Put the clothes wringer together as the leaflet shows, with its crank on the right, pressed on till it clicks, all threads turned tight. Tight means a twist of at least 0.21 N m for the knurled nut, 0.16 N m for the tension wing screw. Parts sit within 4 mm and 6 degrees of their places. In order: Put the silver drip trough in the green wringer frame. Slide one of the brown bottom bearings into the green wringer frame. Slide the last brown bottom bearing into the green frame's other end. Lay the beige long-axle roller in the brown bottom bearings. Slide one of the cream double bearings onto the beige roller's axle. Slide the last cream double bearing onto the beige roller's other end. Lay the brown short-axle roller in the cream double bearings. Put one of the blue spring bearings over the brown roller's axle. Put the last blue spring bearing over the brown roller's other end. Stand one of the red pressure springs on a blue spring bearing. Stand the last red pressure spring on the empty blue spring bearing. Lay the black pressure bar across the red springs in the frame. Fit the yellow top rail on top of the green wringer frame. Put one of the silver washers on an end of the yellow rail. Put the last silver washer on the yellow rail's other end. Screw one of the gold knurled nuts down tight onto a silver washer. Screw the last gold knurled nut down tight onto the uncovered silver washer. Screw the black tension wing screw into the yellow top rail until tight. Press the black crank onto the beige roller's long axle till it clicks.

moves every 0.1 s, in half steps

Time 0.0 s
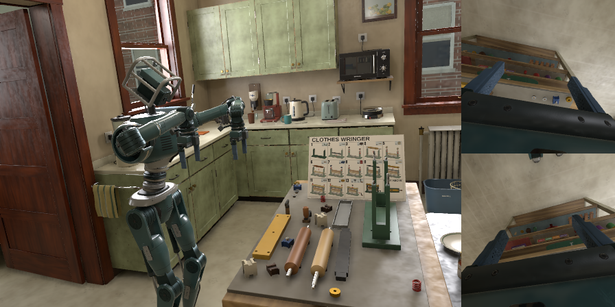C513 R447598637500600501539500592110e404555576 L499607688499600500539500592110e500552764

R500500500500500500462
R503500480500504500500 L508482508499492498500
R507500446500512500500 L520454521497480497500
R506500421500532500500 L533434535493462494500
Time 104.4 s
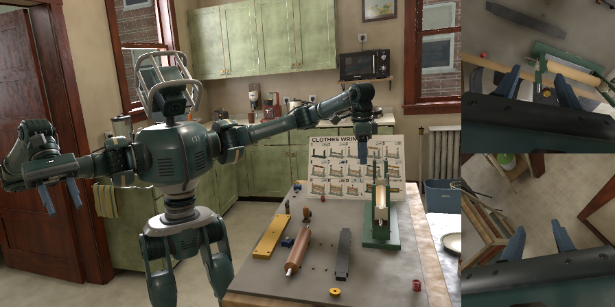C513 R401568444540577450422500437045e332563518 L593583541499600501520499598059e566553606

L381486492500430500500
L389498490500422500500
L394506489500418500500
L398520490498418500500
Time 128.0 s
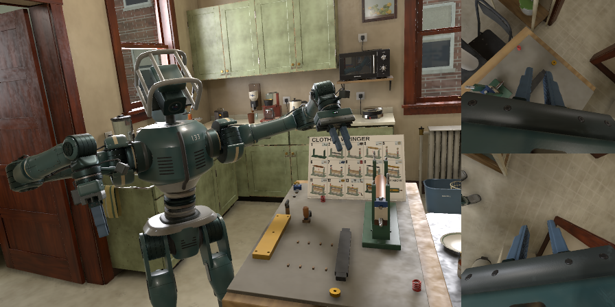C513 R414590457518596479528474407032e344560508 L577568523511576436401500484020e568558626

R500502498
hold
hold
hold
B500501503
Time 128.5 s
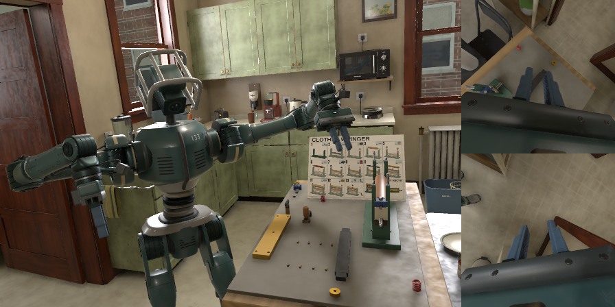C513 R414591457518596479528474408032e344561508 L577568523510577437401500484020e568558626

B499502512
B497504525
B496507539
L501500502 B495509551
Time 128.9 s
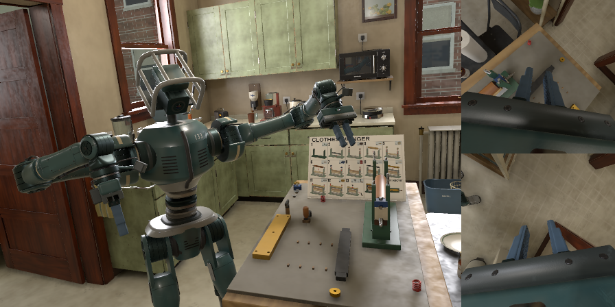C513 R429591458520596480536474410032e353561504 L586568538516577438403500475020e567558637

B494510560
B493511567
B492513571
B492513574
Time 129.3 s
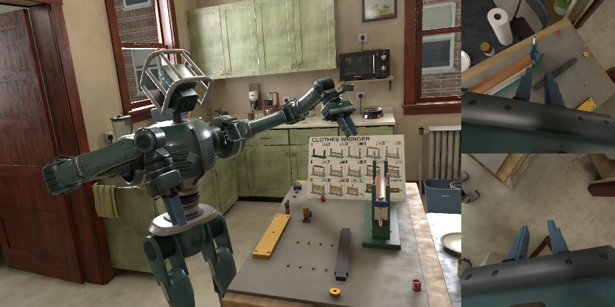C513 R463591465523596485554474420032e378561494 L600568576529577442410500456020e562558668

B492513574
B493512571
B493511565
B494510558
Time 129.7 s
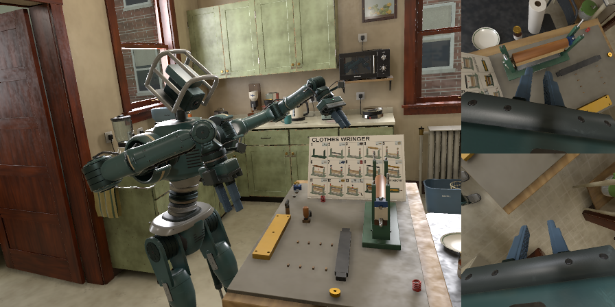C513 R496591480526596490570474433032e407561490 L606568617540577450422500438020e549558699

B495508549
B496506537
B497504524
B499502511
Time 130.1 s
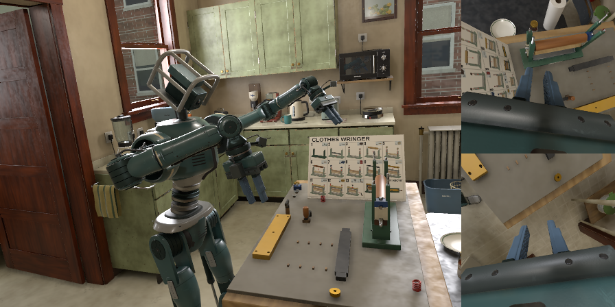C513 R510591489526596492576474440032e423561490 L605568637545576454428500430020e539558715

B500502507
B501503515
B501506529
B501509543
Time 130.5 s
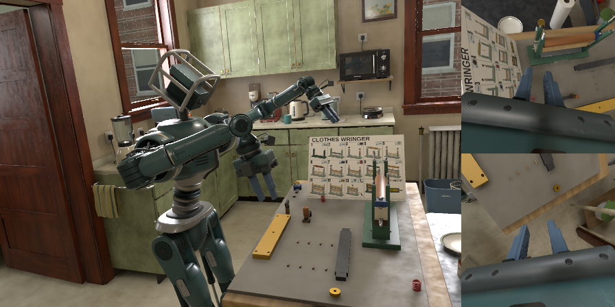C513 R519591494527596494580474445032e430561491 L605568648548577457433500426020e535558721

B501511554
B501512562
B501514568
B501515573
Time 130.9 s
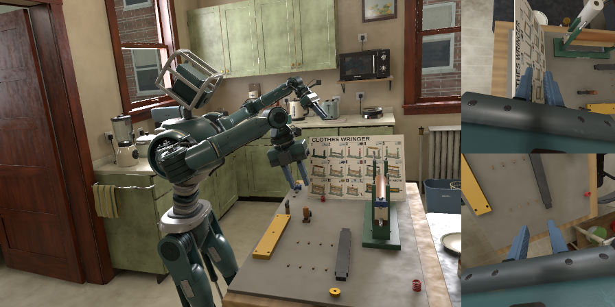C513 R546591517528596500589474462032e458561496 L601568684555577467449500414020e518558741

B501515574
B500514573
B500514569
B501513563
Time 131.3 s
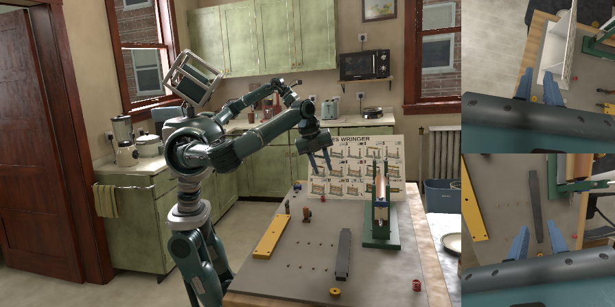C513 R567591545527596505595475480032e489561508 L588568719561577478466500406020e493558761

B501511554
B501508544
B501506532
B500504519
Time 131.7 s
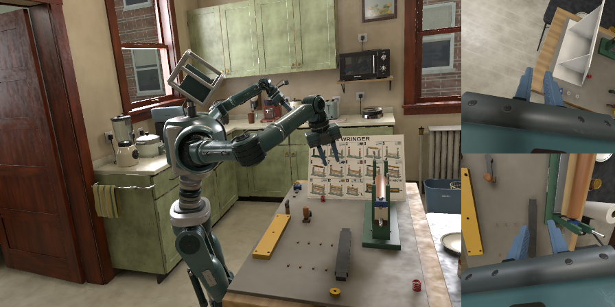C513 R580591568526596509596474494032e507561519 L575568743563576487480500402020e476558770

B500502508
B501501509
B503503520
B505505535
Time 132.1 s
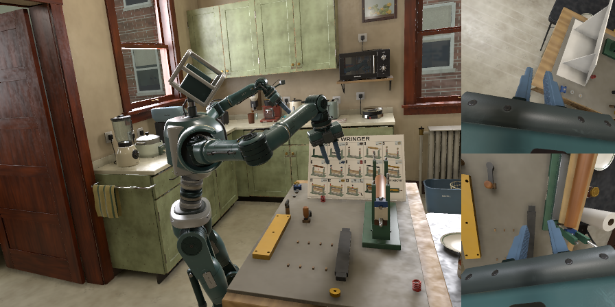C513 R584591574526596510597474498032e512561523 L571568750564577491485500401020e471558772

B506507547
B507509557
B508510564
B509511570
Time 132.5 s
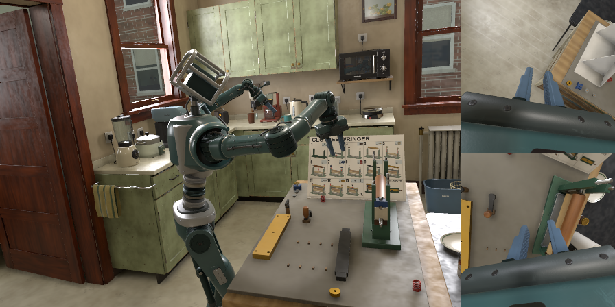C513 R594591600524596514596474513032e533561539 L555568772564577500500500400020e451558778

B509511574
B509511574
B509511572
B509511568
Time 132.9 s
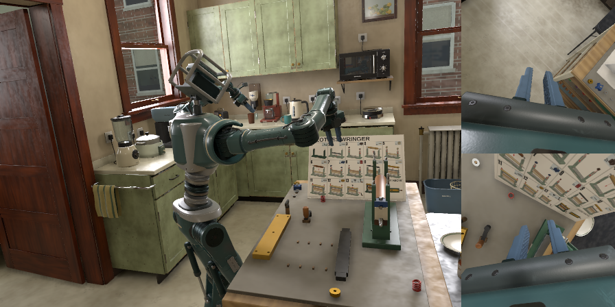C513 R603591644519596519589474537032e557561566 L522568800562577516525500403020e423558781

B508509561
B506508552
B505506541
B504504529
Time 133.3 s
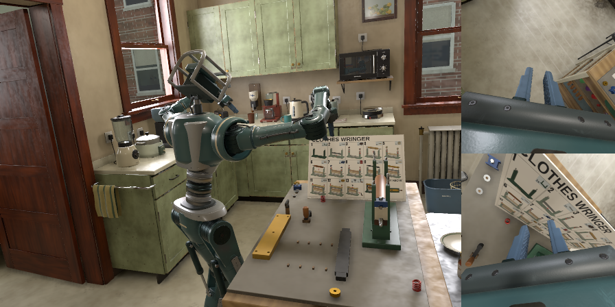C513 R603591671517596522583474549032e569561589 L499568813559576525539500408020e403558780

B502502516
hold
hold
hold
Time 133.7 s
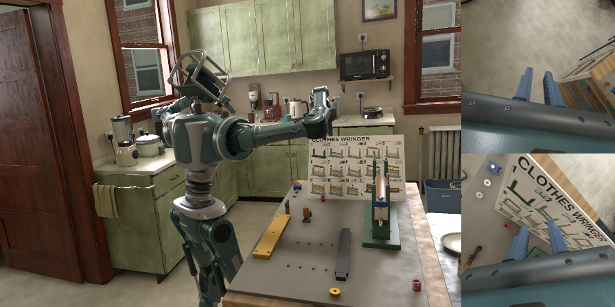C513 R603591673516596522582474551032e571561593 L497568814559577526541500409020e400558779

hold
hold
hold
hold
R472492522498494500500
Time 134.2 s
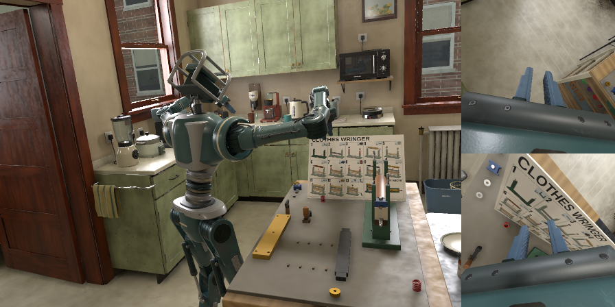C513 R603591674516596522582474551032e571561593 L497568814559577526541500409020e400558779

R440486545494486501500
R413486564485470501500
R400490573479450501500
R400502573475436502500
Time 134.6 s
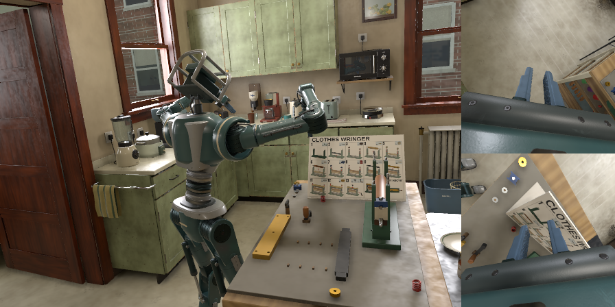C513 R585588686511598516568480570032e574557606 L497568814559577526541500409020e400558779

R409518565474432506500
R426550550478440507500e503502575
R449582535484452506500
R473602518490470506500
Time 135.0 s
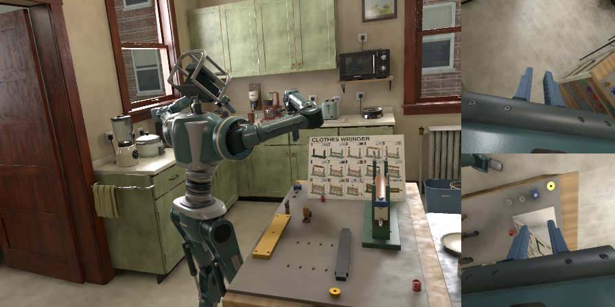C513 R569598698503600503530496595032e575557623 L497568815559577526541500409020e400558779

R490608506497486503500
R498608501500492502500
R500608500500494502500
R500606500500496502500
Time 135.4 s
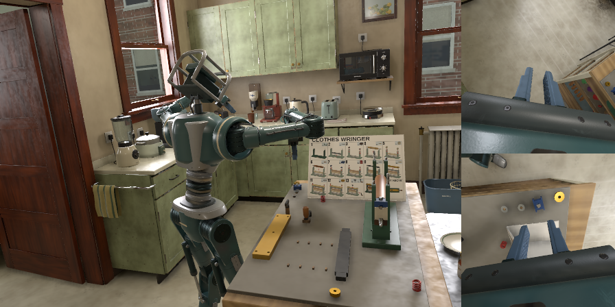C513 R568622699501600501522499598032e576569623 L497568814559577526541500409020e400558779

R500598498500496502500
R500572498500496500500
R500544500500498500500e499514504
R500520500e500504502
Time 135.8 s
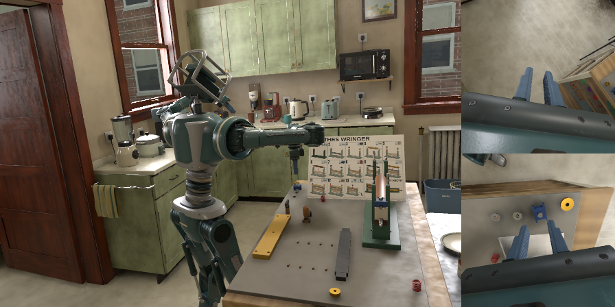C513 R568639698500600500520500598032e576576624 L497568814559577526541500409020e400558779

Re500500500
R500500500
hold
R500502500
R501516502500498500500
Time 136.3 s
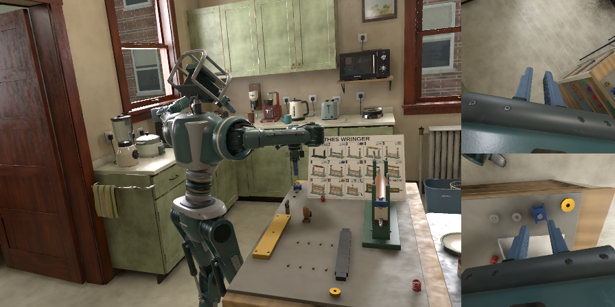C513 R568639698500600500520500598032e576576624 L497568814559577526541500409020e400558779

R501534502
R501546504
R501548504
R501540502
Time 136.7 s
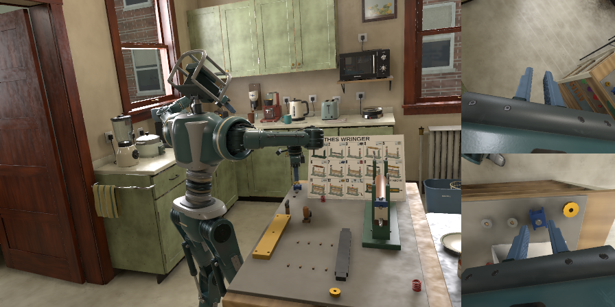C513 R568648699500600500519500598032e575580625 L497568814559577526541500409020e400558779

R500532500
R502522500
R500512500
R500504500
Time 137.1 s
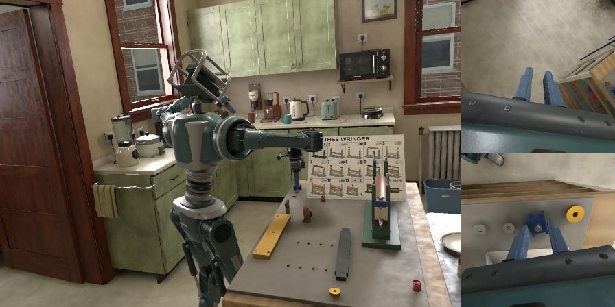C513 R568654699500600500519500598032e575583626 L497568814559577526541500409020e400558779

hold
R500500500
hold
R500500500500498500497
hold
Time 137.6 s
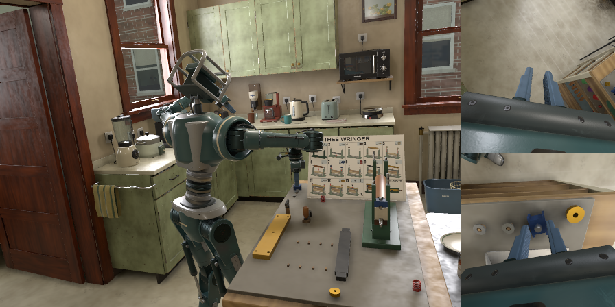C513 R568654699500600500518500598029e575583626 L497568814559577526541500409020e400558779

R500500500500500500497
hold
R500500500500500500497
hold
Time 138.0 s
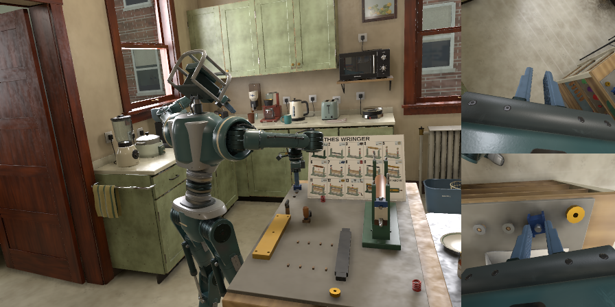C513 R568654699500600500518500598023e575583626 L497568814559577526541500409020e400558779

R500500500500500500497
hold
R500500500500500500497
hold
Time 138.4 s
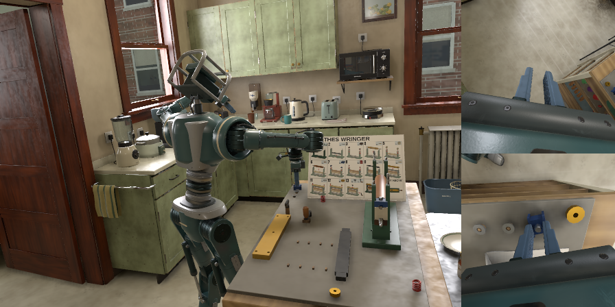C513 R568654699500600500518500598017e575583626 L497568814559577526541500409020e400558779

R500500500500500500497
hold
R500500500500500500497
hold
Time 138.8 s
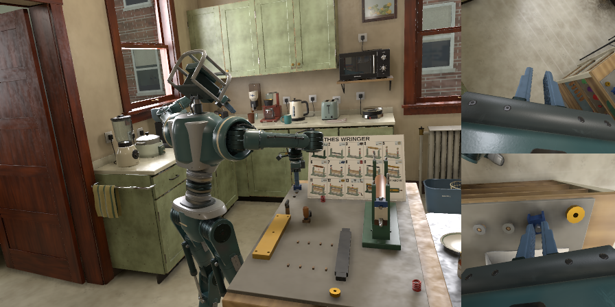C513 R568654699500600500518500598012e575583626 L497568814559577526541500409020e400558779

R500500500500500500497
hold
R500498500
R500486500
R500466500
R500434500
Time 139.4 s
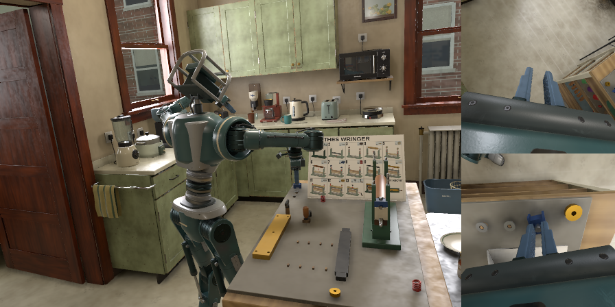C513 R568650699500600500518500598011e575581625 L497568814559577526541500409020e400558779

R500404500500502500500
R500380500
R500370500e502436499 Le500502500
R500368500498502500500
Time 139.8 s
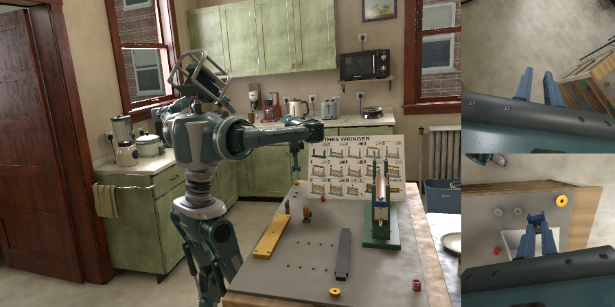C513 R568626699500600500519500598011e576570624 L497568814559577526541500409020e400558779

R500368498
R503368495
R509372488500502500500
R526384467500504500500e489434479
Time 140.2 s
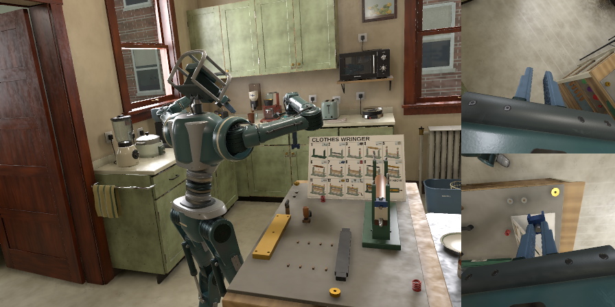C513 R569596698500600500520500598011e575557624 L497568814559577526541500409020e400558779

R546400443498504500500e484428453
R564430421500506500500e486452429
R576460405500506500500e488478419
R584484399500506500500e489494417
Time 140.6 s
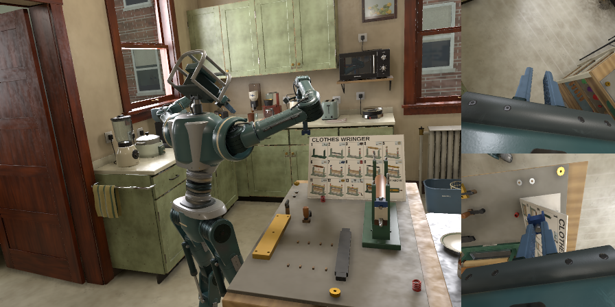C513 R582580682500600500524500597011e572547610 L497568814559577526541500409020e400558779

R586496399500506500500e489508423
R586500399498506500500e491516436
R586500397498506500500e491520444
R584500397500506500500e491518453
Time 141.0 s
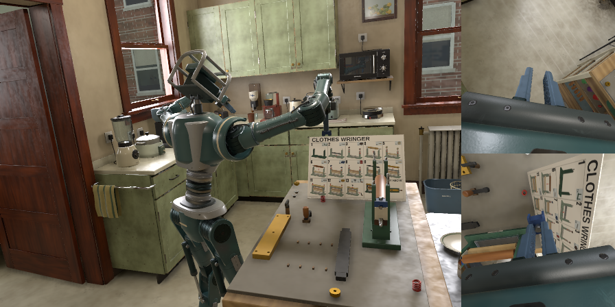C513 R601579659500600500529500596011e570549595 L497568814559577526541500409020e400558779

R584502399500506500500e490512463
R586502399498506500500
R586502399499506498500
R583510403499506498500
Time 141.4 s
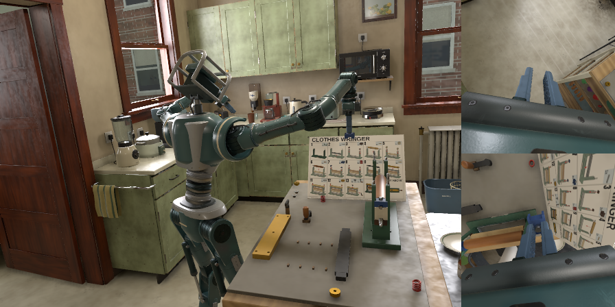C513 R617580639499600500532500595011e568552589 L497568814559577526541500409020e400558779

R578518407
R572524414500502500500
R565528425500502500500
R547524448499502498500
